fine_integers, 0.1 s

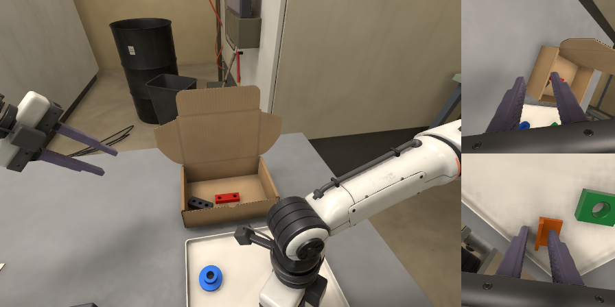R 255 -154 27, -14 -12 -98, 64 -77 0, 31. L 562 198 207, 25 -56 -79, 49 -63 60, 40. Base. Head -10 40. Camera 154 -15 533, 76 -13 -64, -17 -98 0
25523,-15386,2654,28835,10485,-2667,3069,56151,19847,20735,23668,7423,939,4034,0,0,0,-1752,6964

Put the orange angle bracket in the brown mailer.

25615,-15406,2455,28855,10480,-2568,3069,56156,19862,20730,23661,7422,936,4034,-2,-4,0,-1737,6948
